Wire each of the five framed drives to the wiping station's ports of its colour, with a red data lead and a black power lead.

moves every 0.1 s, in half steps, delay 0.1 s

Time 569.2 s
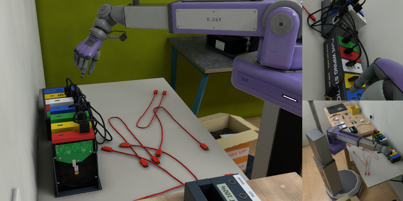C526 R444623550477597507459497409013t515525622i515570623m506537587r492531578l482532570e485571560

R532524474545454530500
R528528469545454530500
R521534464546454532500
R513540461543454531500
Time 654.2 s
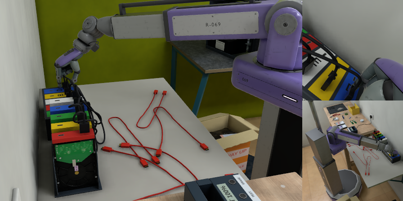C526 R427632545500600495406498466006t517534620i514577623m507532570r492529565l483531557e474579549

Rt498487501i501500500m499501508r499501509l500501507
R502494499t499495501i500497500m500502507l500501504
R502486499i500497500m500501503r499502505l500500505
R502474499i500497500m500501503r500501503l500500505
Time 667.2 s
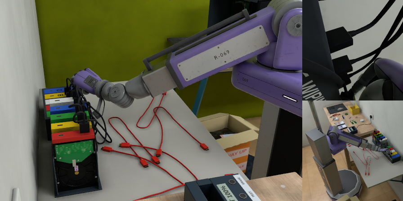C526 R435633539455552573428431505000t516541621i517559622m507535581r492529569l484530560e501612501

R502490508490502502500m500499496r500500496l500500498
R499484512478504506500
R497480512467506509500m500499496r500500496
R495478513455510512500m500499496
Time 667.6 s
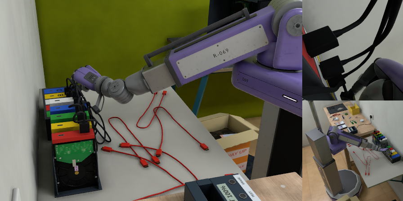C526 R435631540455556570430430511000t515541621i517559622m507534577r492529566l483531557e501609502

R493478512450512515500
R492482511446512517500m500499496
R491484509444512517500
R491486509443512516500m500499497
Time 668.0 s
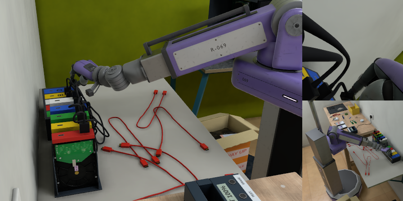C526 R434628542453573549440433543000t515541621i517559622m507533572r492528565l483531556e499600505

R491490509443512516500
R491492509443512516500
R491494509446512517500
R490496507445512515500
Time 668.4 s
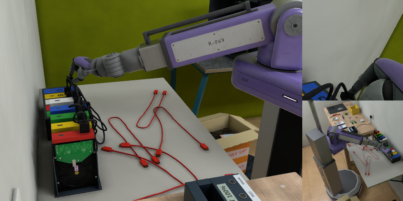C526 R431626543447582523451449571000t515541621i517559622m507533571r492528565l483531556e498593509

R490500507443512516500
R491500509443512516500
R493504508443512516500
R493504508443512516500
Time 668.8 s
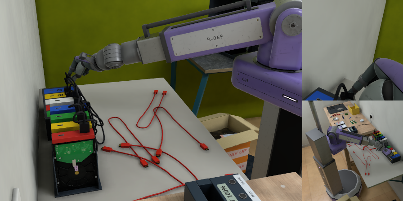C526 R429626544440580500461471587000t515541621i517559622m507533570r492528565l483531556e496589515

R492506506448510516500
R494502505463508511500
hold
hold
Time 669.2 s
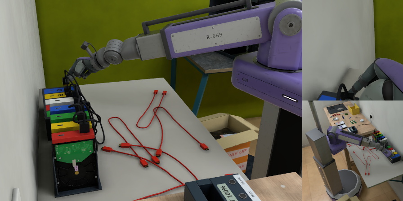C526 R427627545431569478469500595000t515541621i517559622m507533570r492528565l483531556e496588522

hold
R502500499
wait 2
R501504497494504496500
R501508497490506494500
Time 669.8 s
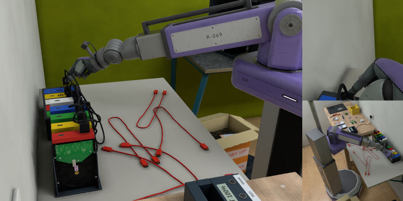C526 R427627544431569478470500595000t515541621i517559622m507533570r492528565l483531556e496588522

R500510496489508490500
R501510497489510490500
R501508497489510490500
R501506497489508492500
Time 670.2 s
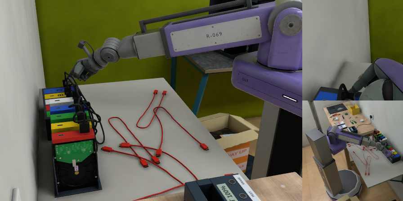C526 R428629544433571477475508596000t515541621i517559622m507533570r492528565l483531556e493587522

hold
hold
R500500500
hold
hold
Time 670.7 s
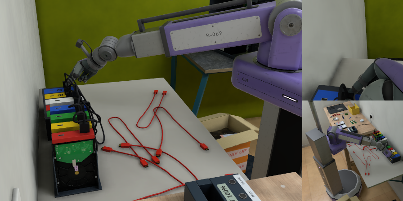C526 R428630544435572476479514597000t515541621i517559622m507533570r492528565l483531556e492586522

R502498499
hold
R500500500
hold
R501502502t505525486i505472488
R501502502
R500502500500498500500
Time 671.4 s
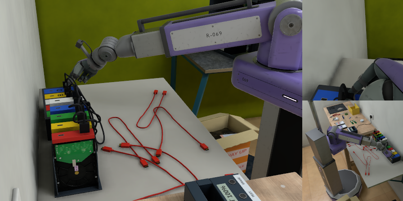C526 R428631544435572476479514597000t515541621i517559621m507533570r492528565l483531556e492587522

hold
R500504500500504500500
R500504500500508500500
R499504498500504500500
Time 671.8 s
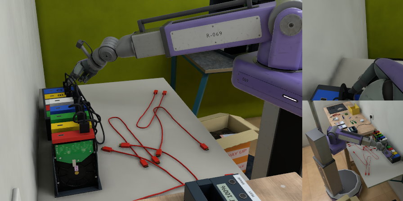C526 R428631544435572475478513597000t516541621i516558621m507532570r492528565l483531556e492587522

R499504498500498500500
hold
hold
R499500498
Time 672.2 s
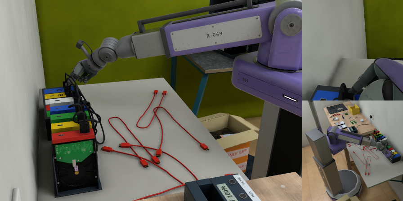C526 R428631544435572476480513597000t516541621i517558621m507532570r492528565l483531556e492587522

R499496498499498498500
R498496501
R499496503500496500500
R499498503
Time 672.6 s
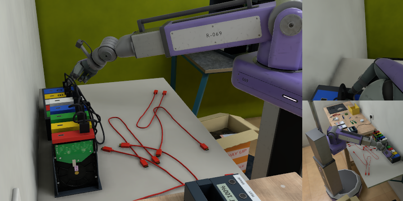C526 R427631544435572475479514597000t516541621i516558621m507532570r492528565l483531556e492586522

R500500500
R502504499
R502506499
hold
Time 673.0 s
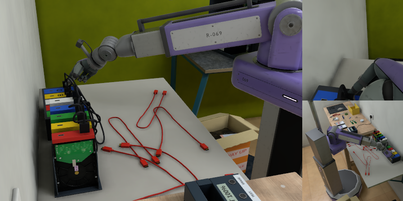C526 R427630544435572475477514596000t515541621i516558621m507532570r492528565l483531556e492587523

hold
hold
R499500498
R499496498
hold
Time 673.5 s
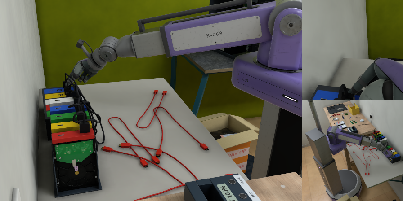C526 R427631544435572475477513596000t516541621i517558621m507532570r492528565l483531556e492587523

R500498500
hold
R500502500
R500504500
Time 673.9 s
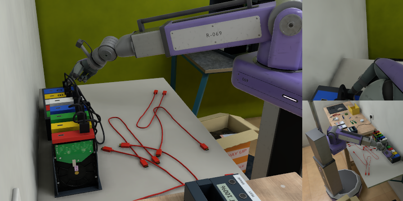C526 R427630544435572475477514596000t515541621i516558621m507532570r492528565l483531556e492586523

hold
R500504500
hold
hold
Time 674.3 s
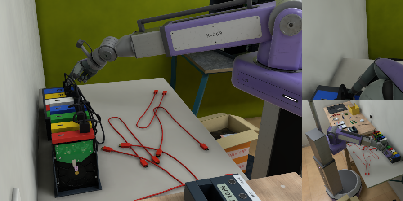C526 R427631544435572475477513596000t516540621i517558621m507532570r492528565l483531556e492587523

R500500500
R500496500
R501496497
hold
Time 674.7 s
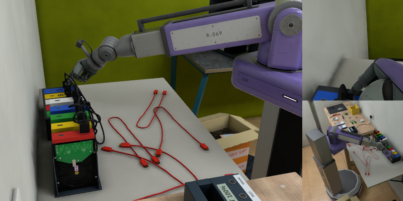C526 R427630544435572475477514596000t516540621i516558621m507532570r492528565l483531556e492587523

R501500497
R501502497
R501504497
hold
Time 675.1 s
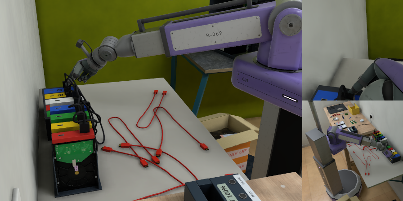C526 R427631544435572475478513597000t515540621i516558621m507532570r492528565l483531556e492586523

R500504500
hold
hold
hold
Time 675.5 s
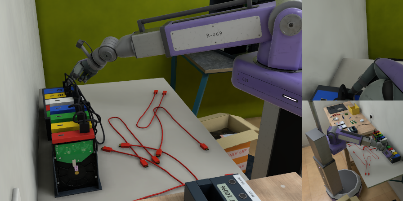C526 R427631544435572475477513597000t516540621i517558621m507532570r492528565l483531556e492587523

R498498496501498493500
R496492497505498487500
R496490495507500481500
R499492494506500480500
R500498496504500485500
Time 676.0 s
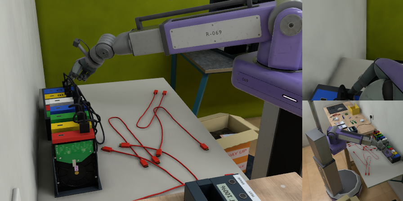C526 R427630544441577476478513597000t515540621i516558621m507532570r492528565l483531556e489584522

hold
R500504500
hold
R502504499
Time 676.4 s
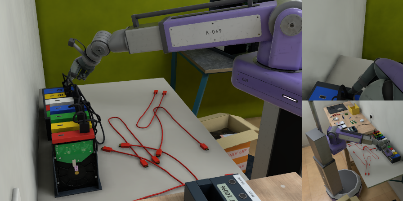C526 R427630543446581478479512597000t515540621i516558621m507532570r492528565l483531556e487582521

R500506500
hold
hold
hold
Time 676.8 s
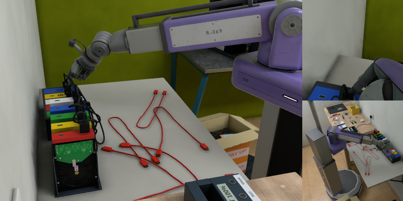C526 R427630544446581478479512597000t516540621i516558621m507532570r492528565l483531556e487583521

R499498498
R499494498
R498494501
R496496502
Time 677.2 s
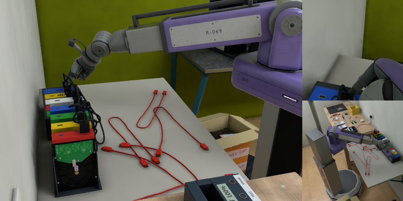C526 R427630543446581478479512597000t515540621i516558621m507532570r492528565l483531556e487582521

R499500503
R500502500
R502502499
R500502500
